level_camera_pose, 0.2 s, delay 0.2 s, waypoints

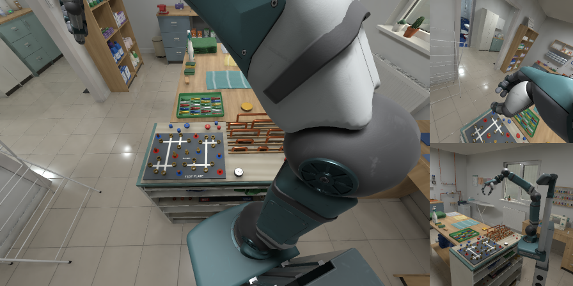R -257 106 354, -35 93 -9, -49 -10 86, 22, tips 16 29 123, 24 66 125, 6 67 125. Base. Head -21 51. Camera 792, 0 78 62, 100 0 0
R436527339465593491451490586022t500500500i500500500m500500500 B500500500 E500500

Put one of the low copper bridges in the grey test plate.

R446547364463592489481504598028t499496501i500504501m500502501 E501498
